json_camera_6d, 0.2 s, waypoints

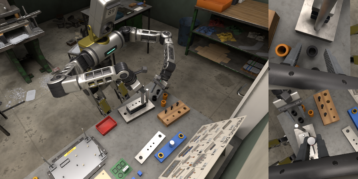R 43 1 942, 48 42 77, 46 63 -62, 17. L 142 30 1170, -40 83 40, -61 -56 56, 56. Base. Camera 935, -3 -69 -73
{"right": {"position": [0.043, 0.001, 0.942], "rotation": [0.746, -0.657, -0.108, 0.463, 0.629, -0.624], "gripper": 0.017}, "left": {"position": [0.142, 0.030, 1.170], "rotation": [-0.688, 0.023, -0.725, -0.608, -0.564, 0.559], "gripper": 0.056}, "base": [0.000, 0.000, 0.000]}

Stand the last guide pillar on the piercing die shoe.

{"right": {"position": [-0.014, -0.002, 0.938], "rotation": [0.712, -0.700, -0.062, 0.539, 0.601, -0.590], "gripper": 0.008}, "left": {"position": [0.141, 0.030, 1.170], "rotation": [-0.689, 0.024, -0.724, -0.608, -0.563, 0.560], "gripper": 0.056}, "base": [0.000, 0.000, 0.000]}
